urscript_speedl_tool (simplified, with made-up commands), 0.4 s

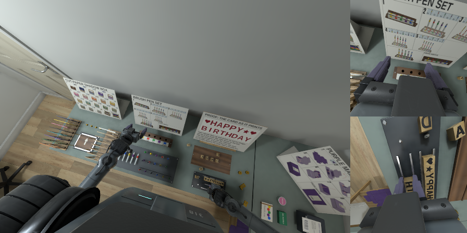R 259 974 -233, 0 100 0, 26 0 97, 23. L -250 777 173, 18 74 65, 96 0 -26, 94. Base. Camera 1006, 0 95 31, 100 0 0

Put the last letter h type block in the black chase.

right: speedl(in_tool([-0.012, 0.000, 0.005, 0.01, -0.01, 0.00]), a=5)
right: rq_move(216)
left: speedl(in_tool([0.000, 0.000, 0.000, 0.00, 0.00, 0.00]), a=5)
left: rq_move(0)
set_base([0.000, 0.000, 0.000])
